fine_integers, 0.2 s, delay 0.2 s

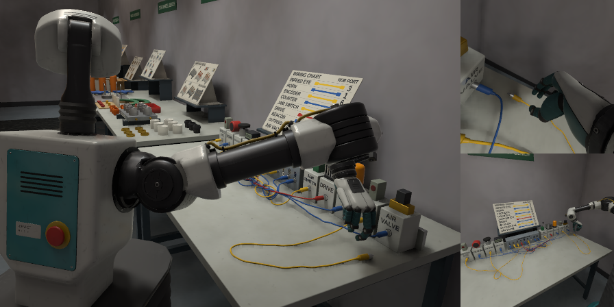R 339 -573 82, 0 1 -100, -85 -52 0, 23, tips 15 27 124, 23 66 126, 6 66 125, -10 40 66, -21 39 59. Base. Camera -512 -429 522, 93 21 -29, 23 -97 3
33948,-57321,8231,-27344,15340,25,2349,1458,2713,12387,2344,6556,12568,613,6568,12479,-992,3992,6576,-2110,3916,5938,0,0,0

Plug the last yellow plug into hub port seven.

34276,-59336,3980,-27366,15349,34,2344,1498,2652,12409,2346,6552,12569,616,6571,12476,-997,3984,6577,-2147,3915,5868,-17,-19,2
